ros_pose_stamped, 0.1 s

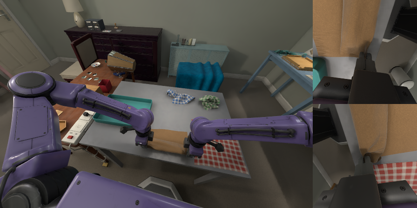R 317 -107 36, -14 -1 -99, 99 4 -14, 3. L 307 126 37, -14 0 -99, -99 -4 14, 5. Base. Camera 126 18 591, 64 15 -75, 23 -97 0
right_pose: {position: {x: 0.3171, y: -0.1068, z: 0.0365}, orientation: {x: -0.690, y: -0.721, z: 0.054, w: 0.047}}
right_gripper: {position: 0.0033}
left_pose: {position: {x: 0.3074, y: 0.1258, z: 0.0370}, orientation: {x: 0.721, y: -0.690, z: -0.049, w: 0.048}}
left_gripper: {position: 0.0055}
base: {forward: 0.0000, left: 0.0000, turn_left: 0.000}

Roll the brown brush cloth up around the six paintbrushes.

right_pose: {position: {x: 0.3232, y: -0.1063, z: 0.0444}, orientation: {x: -0.690, y: -0.720, z: 0.055, w: 0.047}}
right_gripper: {position: 0.0036}
left_pose: {position: {x: 0.3136, y: 0.1263, z: 0.0449}, orientation: {x: 0.720, y: -0.690, z: -0.048, w: 0.054}}
left_gripper: {position: 0.0050}
